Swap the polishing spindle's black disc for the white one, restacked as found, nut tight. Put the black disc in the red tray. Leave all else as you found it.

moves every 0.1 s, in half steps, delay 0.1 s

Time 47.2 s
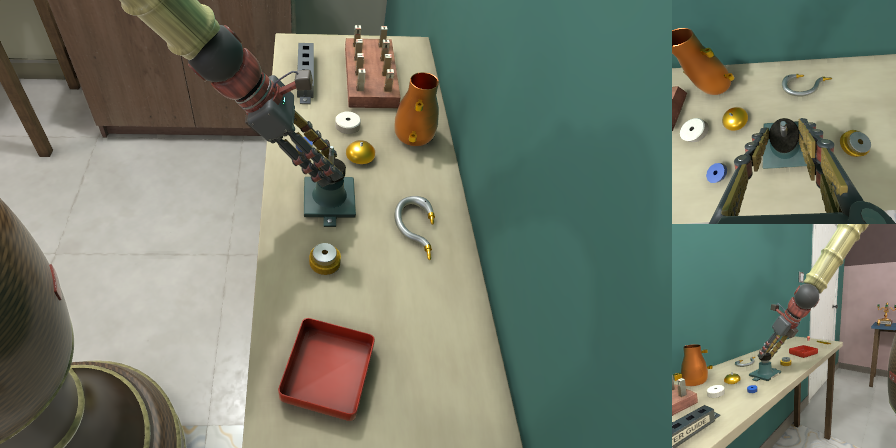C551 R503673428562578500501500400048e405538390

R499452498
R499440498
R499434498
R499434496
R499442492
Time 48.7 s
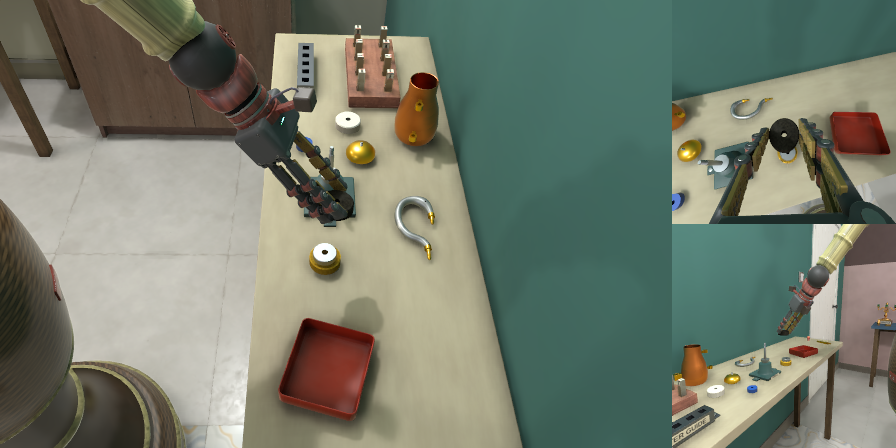C551 R505656384561578487479500402048e398523370

R504522385500520500500
R504528385500520500500
R504532387499520498500
R501540390497520499500
R501544396497520499500
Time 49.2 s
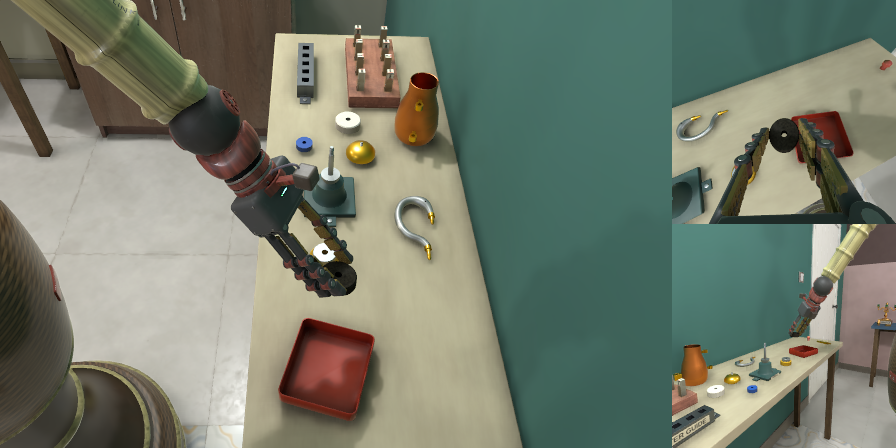C551 R506664356558578477463501407048e401529362

R502554406498518501500
R502562419500516500500
R500560443499512498500
R498550469499508498500
R496534489497506499500
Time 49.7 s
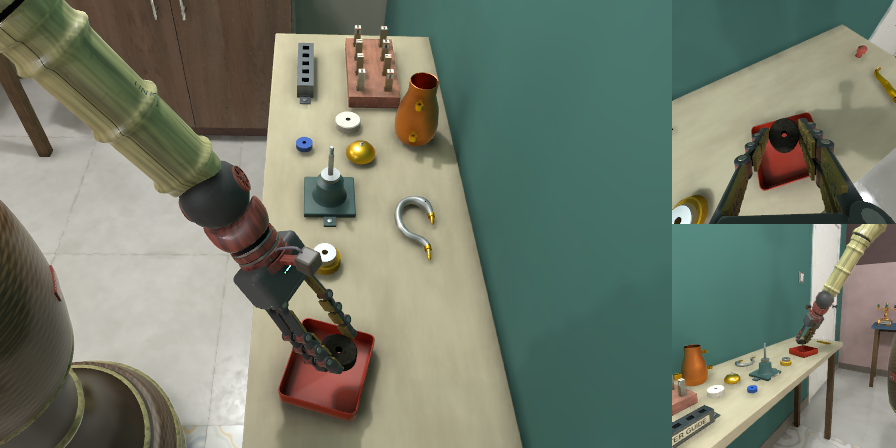C551 R507680338555578470451500413048e406541356

R497520499
hold
hold
hold
hold
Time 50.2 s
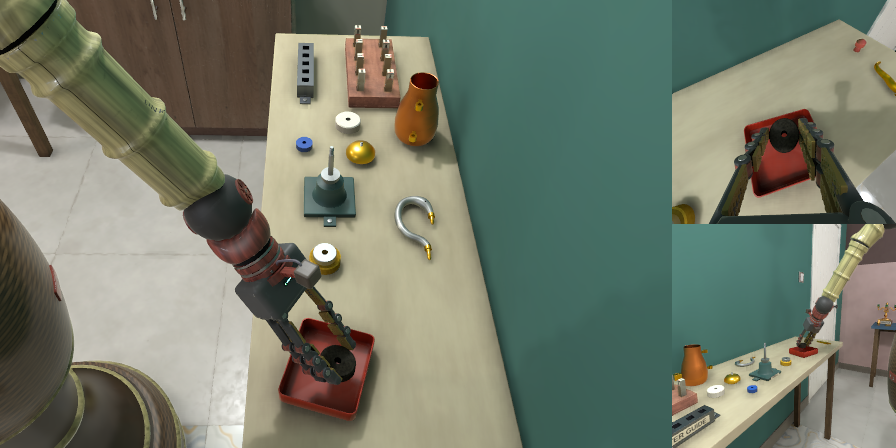C551 R507682338555578469450500413048e408543357

R498498501
hold
hold
R497498503
hold
hold
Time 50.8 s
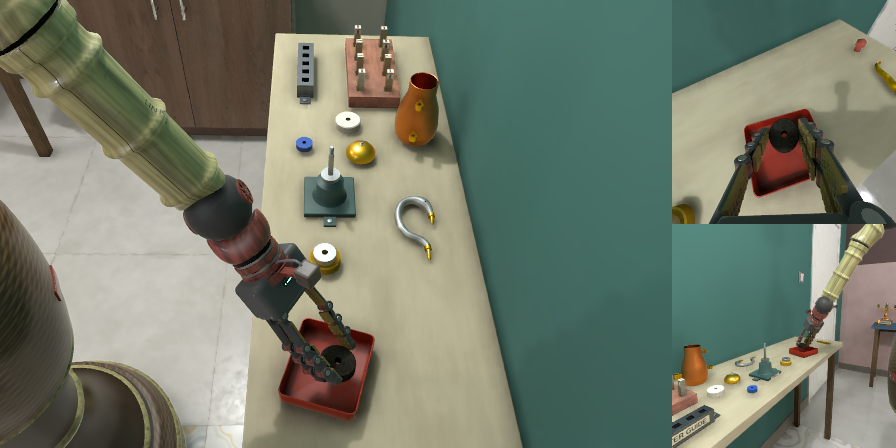C551 R507682338555578469450500413048e408544357

hold
R498510501
R498522501
R496532499
R498528501
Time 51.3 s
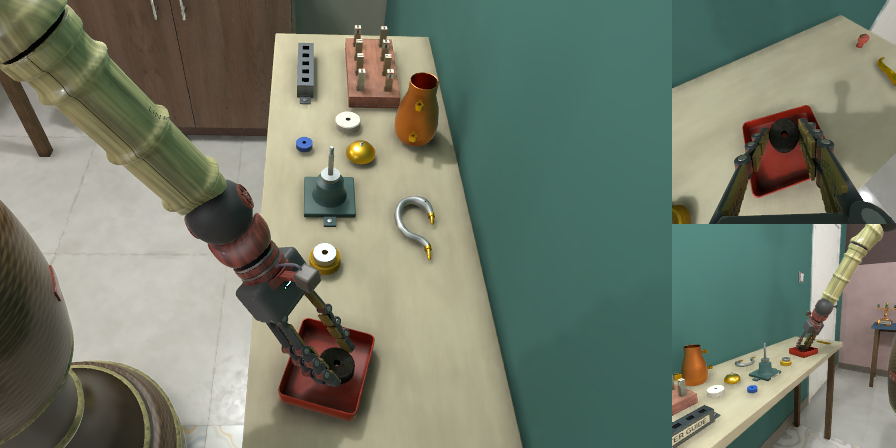C551 R507687338554578469450500413048e409547357

R496524499
R498514501502500499514
R497506499
hold
R498500501500500500500
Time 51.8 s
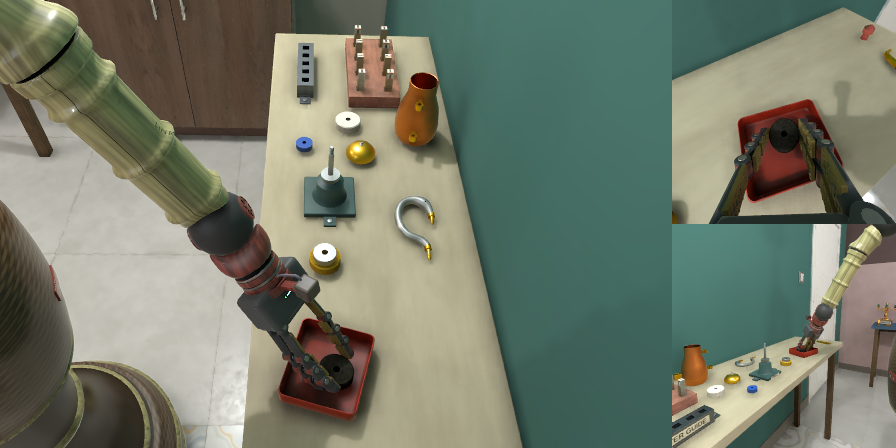C551 R507690338555578469450500413050e410550357

hold
hold
hold
hold
hold
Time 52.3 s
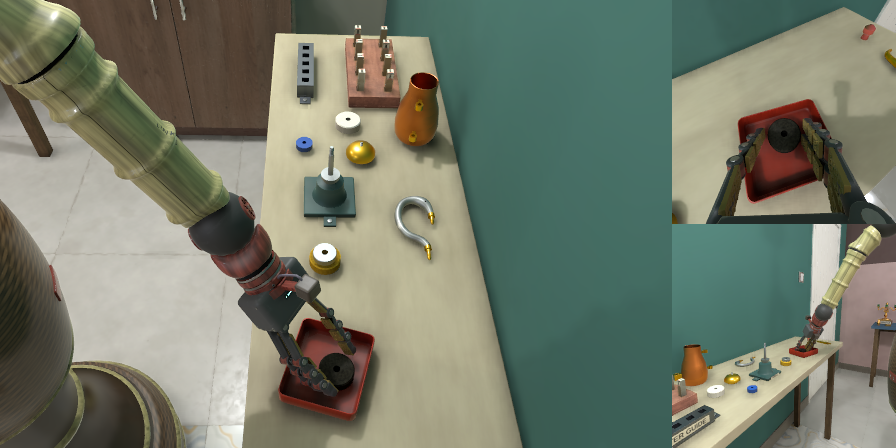C551 R507690338554578469450500413062e410550357

hold
R497484499
R497468503
R501442515499496498500
R499426534500492500509
R501416559500488500500
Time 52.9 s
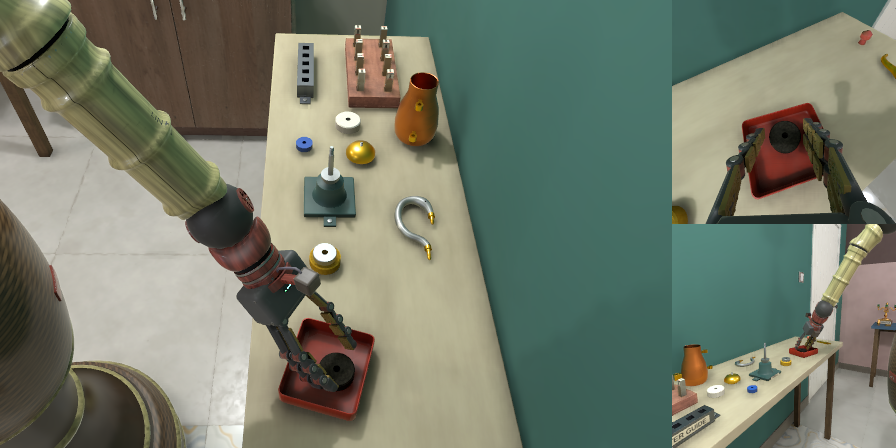C551 R507683340555578470452500412062e407543358

R501418580500488500500
R502428594500486500500
R503436602500486500500
R502446607500484500500
R503450611500484500500
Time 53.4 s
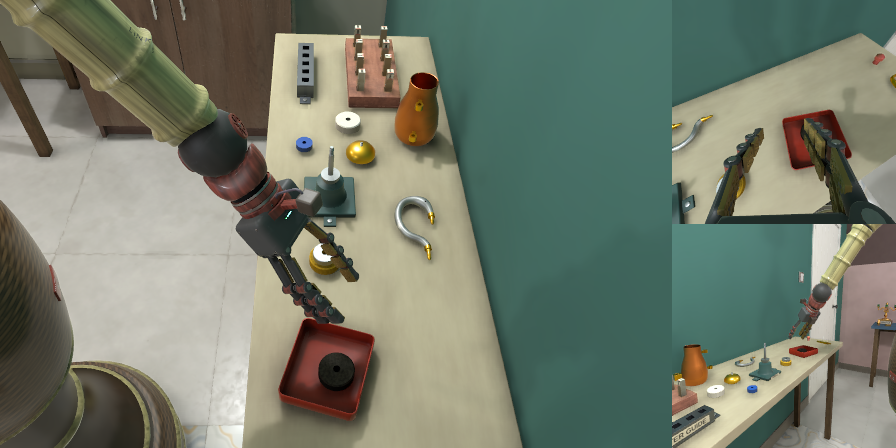C551 R508666361559577476462500408071e403530366

R503456611500484500500
R504458613500484500500
R502464613502484499500
R502468613502484499500
R502472613502484499500
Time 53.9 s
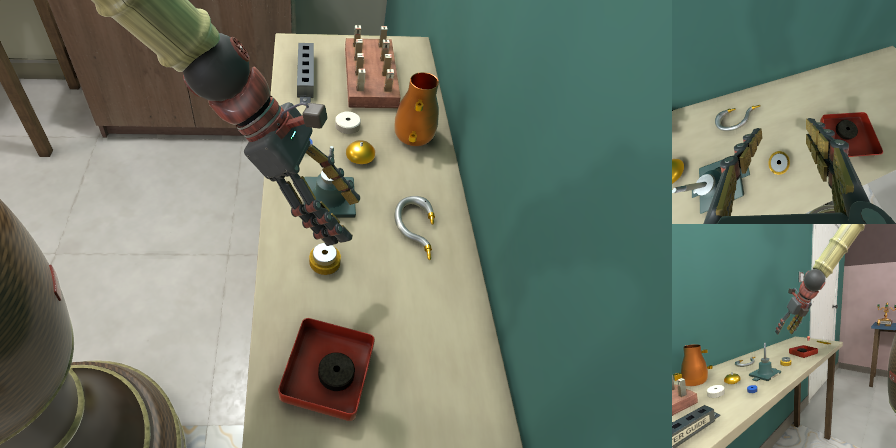C551 R509655392562577485476500403071e402524375

R503474615500482500500
R503478615500482500500
R503482615502482499500
R503488615502484499500
R503490615502484499500
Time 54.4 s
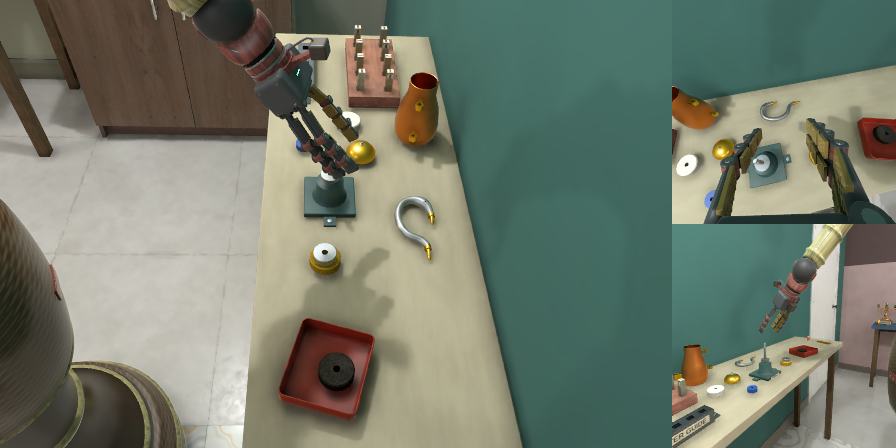C551 R510651419563577492489500401071e403523387

R503496615502484499500
R503502615502482499500
R502510613502482499500
R503516611502484499500
R503528609502484499500
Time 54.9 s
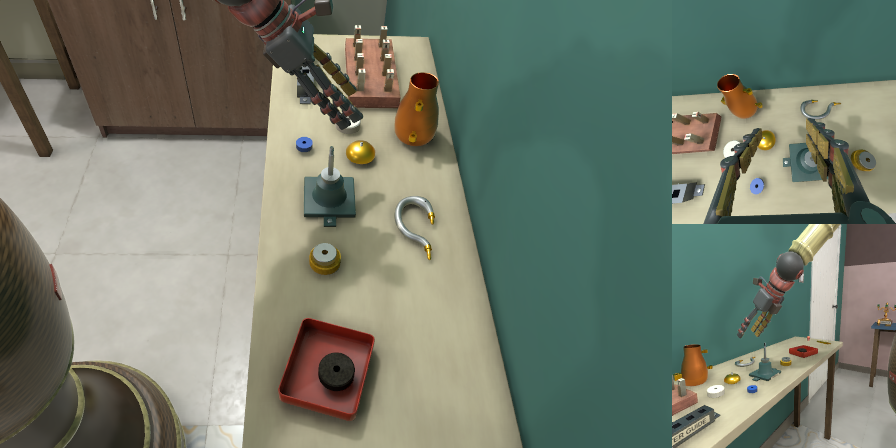C551 R511652449564577501502500400071e407529400

R504538606501484497500
R503556596501484497500
R501568584502486499500
R499582566502486499500
R501586546502486499500
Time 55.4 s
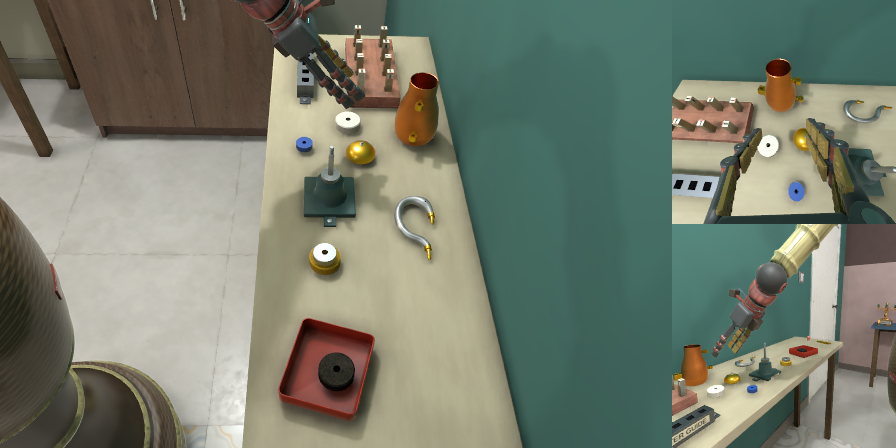C551 R512668476564577509516499401071e413544414

R499580523502490499500
R499560509502492499500
R498538501
R499524496
hold
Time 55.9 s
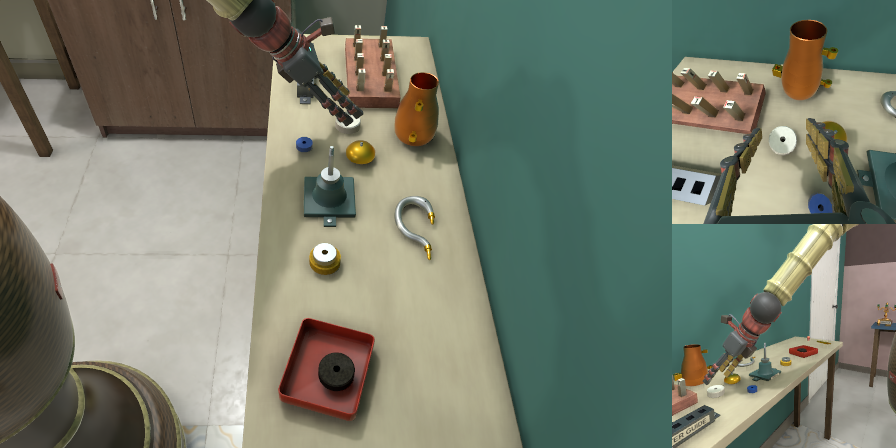C551 R512683480563576513521500402071e416555417

R499502496
hold
hold
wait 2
R497494492
hold
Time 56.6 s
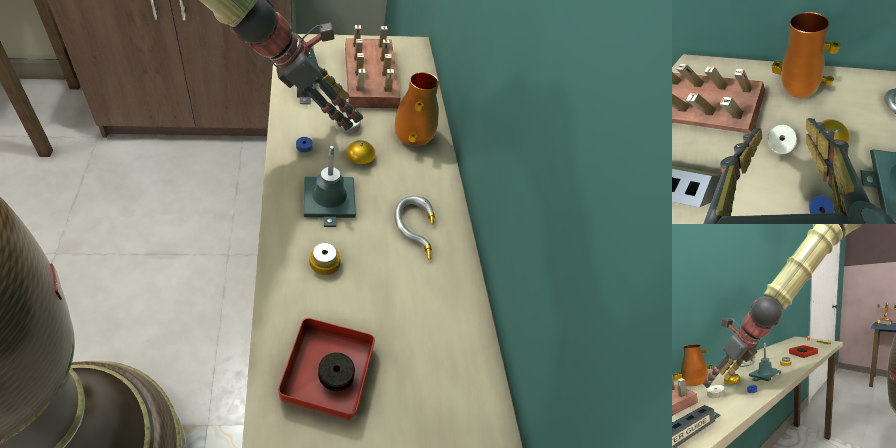C551 R512683480563576514521500402071e416556417

hold
hold
hold
R501506502
R500514506
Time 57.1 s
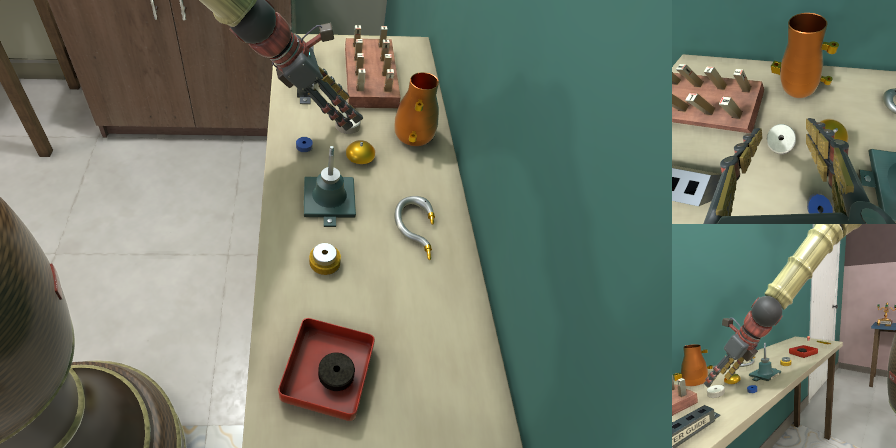C551 R512684479563576514521500402071e416556417

R497528505
R499532503
R497528499
R499516498
hold
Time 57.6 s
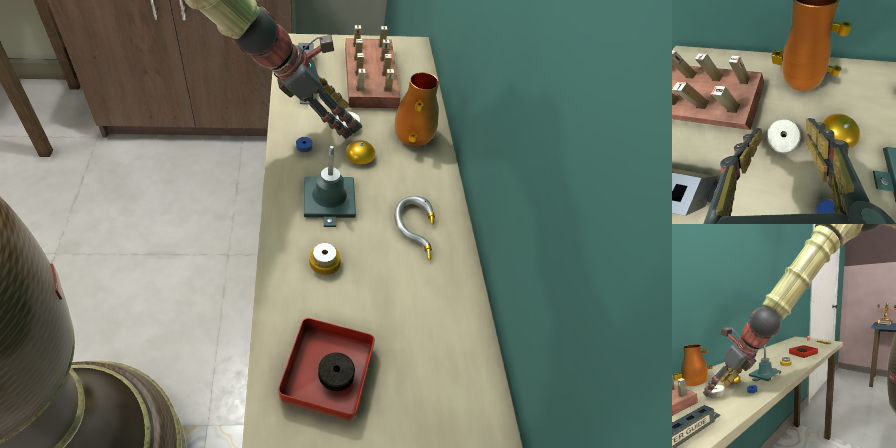C551 R512691481563576514521500402071e417562419

R499498496
hold
R499496496502500499475
hold
hold
hold
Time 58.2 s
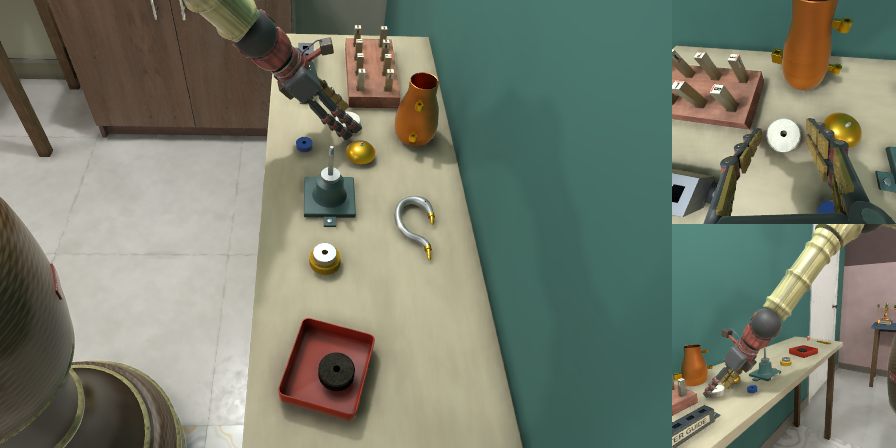C551 R512691481563576514521500402071e417562419

hold
hold
hold
hold
hold
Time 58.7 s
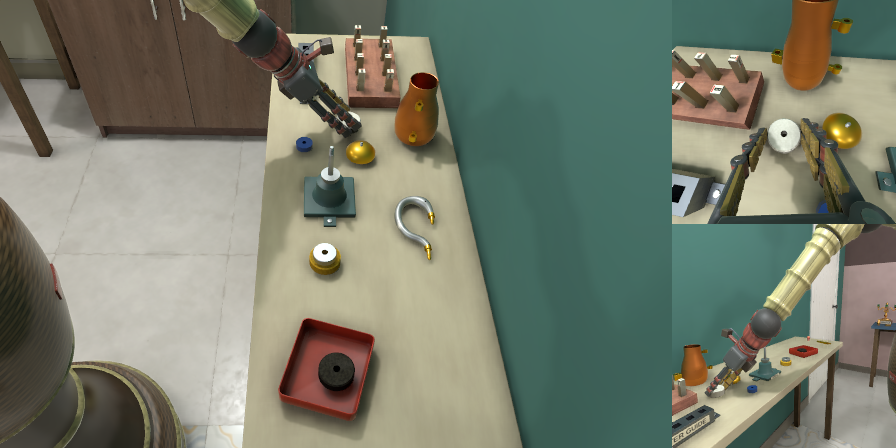C551 R512691481563576514521500402051e417562419

hold
hold
hold
R499486496
R498470494
